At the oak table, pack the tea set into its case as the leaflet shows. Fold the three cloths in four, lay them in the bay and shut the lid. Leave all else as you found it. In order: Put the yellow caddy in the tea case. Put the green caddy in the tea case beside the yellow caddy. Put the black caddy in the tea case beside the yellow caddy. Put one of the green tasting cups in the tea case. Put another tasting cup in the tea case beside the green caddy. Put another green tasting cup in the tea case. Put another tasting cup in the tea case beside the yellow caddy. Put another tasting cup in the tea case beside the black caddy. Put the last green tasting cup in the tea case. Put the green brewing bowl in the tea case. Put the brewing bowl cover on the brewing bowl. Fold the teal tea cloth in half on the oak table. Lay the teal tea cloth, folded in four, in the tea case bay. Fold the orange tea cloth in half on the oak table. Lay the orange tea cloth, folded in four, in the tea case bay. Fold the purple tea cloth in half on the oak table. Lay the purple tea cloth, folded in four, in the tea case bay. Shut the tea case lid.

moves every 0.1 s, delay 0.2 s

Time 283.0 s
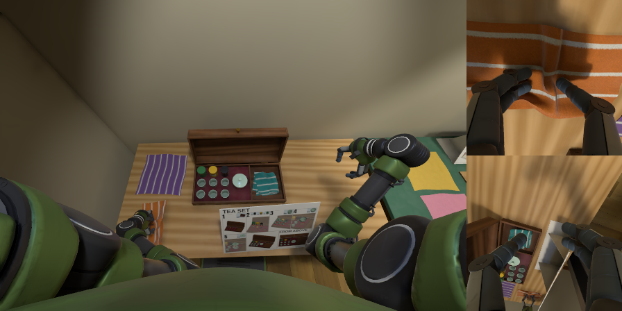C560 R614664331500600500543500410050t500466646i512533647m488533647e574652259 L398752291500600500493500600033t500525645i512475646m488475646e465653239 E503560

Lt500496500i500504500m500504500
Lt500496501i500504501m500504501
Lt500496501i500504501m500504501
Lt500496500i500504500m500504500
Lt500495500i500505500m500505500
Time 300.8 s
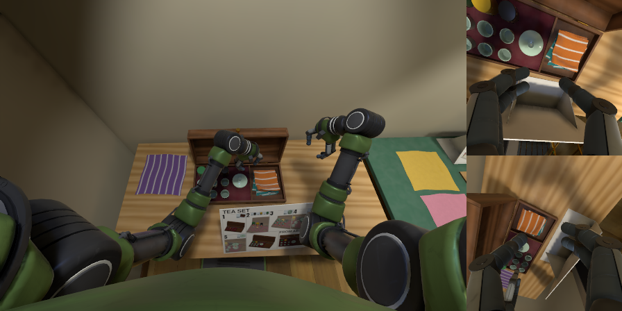C560 R585657349500600499556499417048t500467646i512532647m488532647e570650268 L520683343508600501596492527042t500530646i512471647m488471647e459653264 E503560

R467492519501496501500t500501500i500499500m500499500 L473454491498489504500
R470493516500496501500 L477459492499490503500
R476495513500497500500 L481467493499492503500i500499500m500499500
R482496509500497500500 L486476495499494503500
R488497506 L490483496499496502500
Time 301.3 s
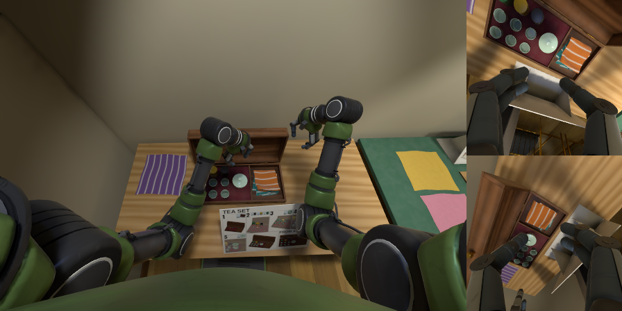C560 R570654358500600500561500421046t500468646i512531647m488531647e567648275 L508663340503600501590497543044t500531646i512470647m488470647e459653265 E503560

hold
L498495498
R499499499
hold
hold
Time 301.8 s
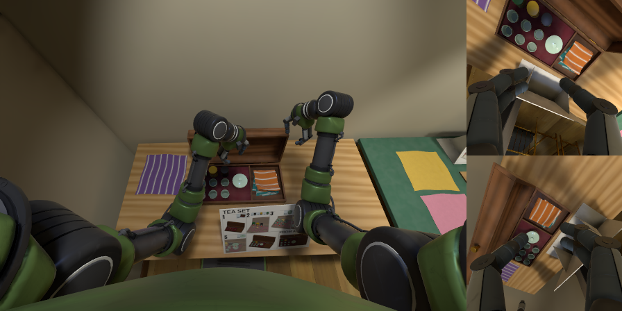C560 R565653361500600499564500423045t500468646i512531647m488531647e566647278 L504656338500600500587500549044t500531646i512470647m488470647e460652267 E503560

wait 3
L500500499
hold
hold
B500502503
B501507511
B503514523
B505522536
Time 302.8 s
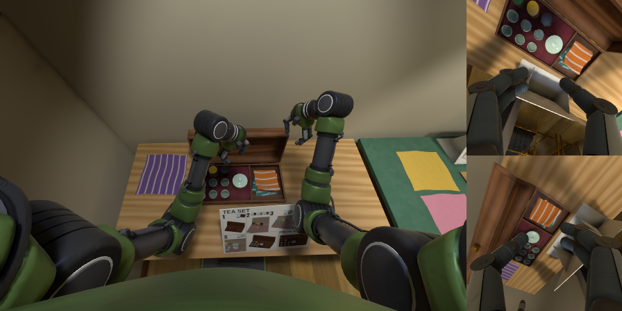C560 R565653361500600500564500423045t500468646i512531647m488531647e565647278 L504656339500600500587500549044t500531646i512470647m488470647e459652268 E503560

B506530548
B506537557
B506542565
B507545572
B507547576
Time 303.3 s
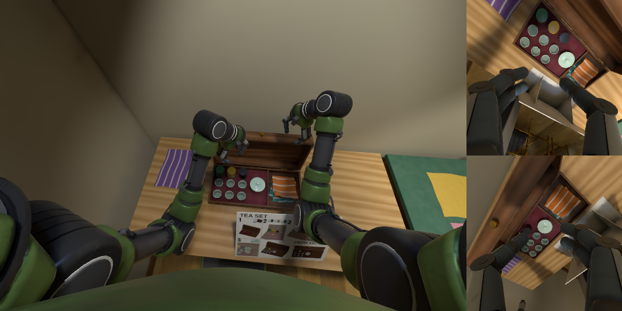C560 R564654361500600500564500423045t500468646i512531647m488531647e564647278 L503656339500600500587500549044t500531646i512470647m488470647e458652267 E503560

B507549578
B506549578
B507548576
B507545572
B506541566
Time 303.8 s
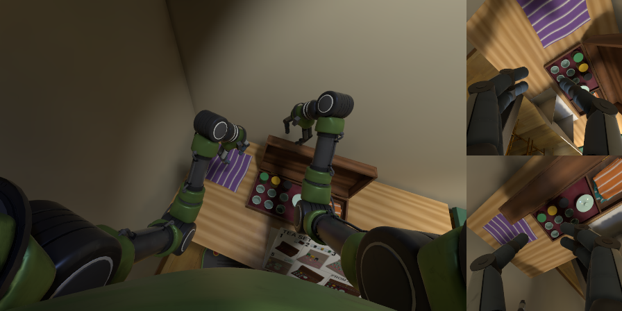C560 R565654360500600500564500423045t500468646i512531647m488531647e565648277 L504656338500600500587500549044t500531646i512470647m488470647e459652267 E503560

B505536558
L502499497 B505530548
B504523537
B503515525
B502507512
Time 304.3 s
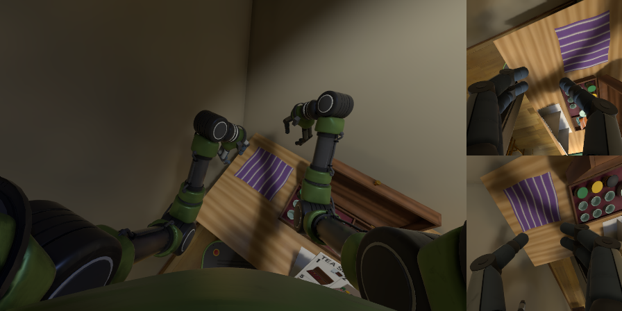C560 R566653360500600499563499423045t500468646i512531647m488531647e567647277 L505656338501600500587500549044t500531646i512470647m488470647e461652267 E503560

hold
hold
hold
hold
hold
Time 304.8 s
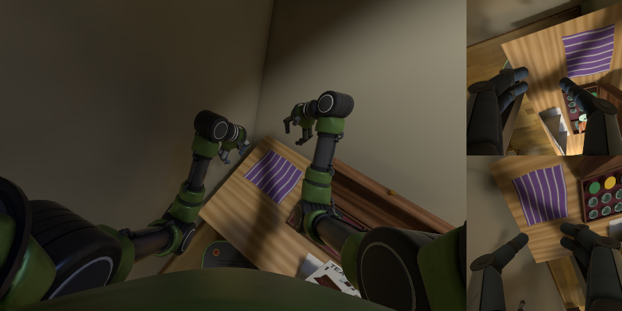C560 R566653361500600500563500423045t500468646i512531647m488531647e566647277 L505656338500600500587500549044t500531646i512470647m488470647e460652267 E503560

hold
R498502499 L498502499
R500508499e500509501 L500508499e500509501
R501517498e500518501 L501517499e500518501
R501526498e500525500 L501526498e500525500
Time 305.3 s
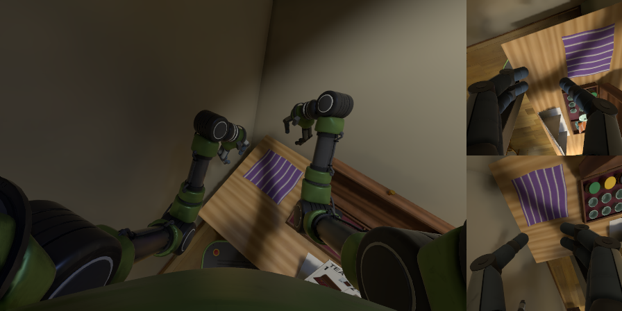C560 R565654361500600500564500423045t500468646i512531647m488531647e566648277 L505656339500600500587500549044t500531646i512470647m488470647e460652267 E503560

R500530499e500526499 L500530499e499526498
R499528499e500525499 L499529499e499525499
R499526499e500525500 L498526499e500525500
R499525499e500525501 L499525499e500525501
R499525499e500525501 L499524498e500525501
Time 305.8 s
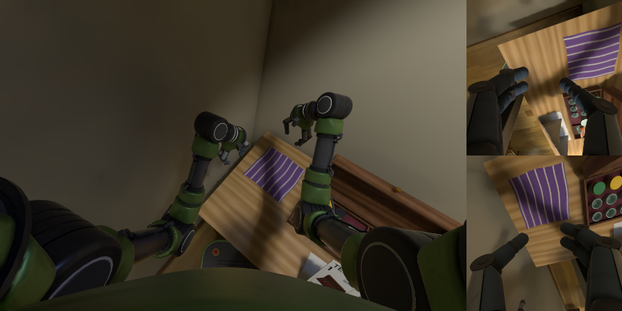C560 R565655361500600500564500423045t500468646i512531647m488531647e565648277 L504658339500600500587500549044t500531646i512470647m488470647e459652266 E503560

R499524499e500525501 L500524499e500525501
R499522498e500524502 L500522499e501525502
R500518498e501524504 L500518499e502524505
R500511499e501516504 L499511499e502517505
hold
